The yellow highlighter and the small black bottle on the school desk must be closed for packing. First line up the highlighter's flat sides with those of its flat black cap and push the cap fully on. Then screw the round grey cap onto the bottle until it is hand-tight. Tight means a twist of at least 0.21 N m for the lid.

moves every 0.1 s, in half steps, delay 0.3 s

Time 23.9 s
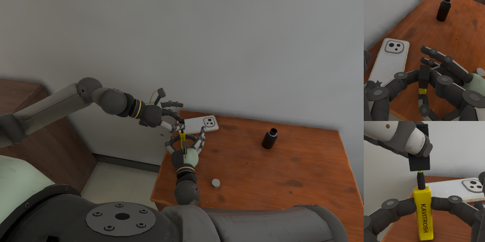C550 R492652361495511599600500505014t500482628i523578645m500514630r477578645e552604268 L489636361580559510519490402006t500512644i523423645m500489646r477423645e360615343

L499508498
L499508498
L499508498
L499510498
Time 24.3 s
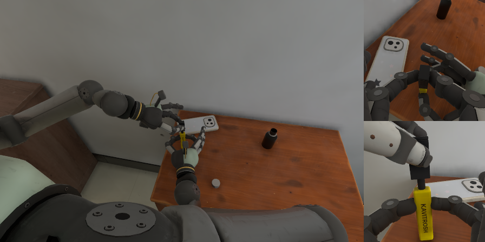C550 R492652361495511599600500505014t500482628i523578645m500514630r477578645e552604268 L489638361580559510519490402006t500512644i523423645m500489646r477423645e360616342

L498510499
L496510499
L497508497
R498498499 L498498499
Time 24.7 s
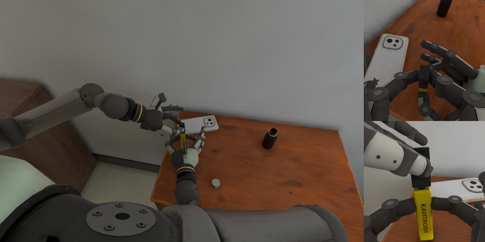C550 R492652361495511599600500505014t500482628i523578645m500514630r477578645e552604268 L490641361580559510519490402006t500512644i523423645m500489646r477423645e359617341

hold
hold
hold
hold
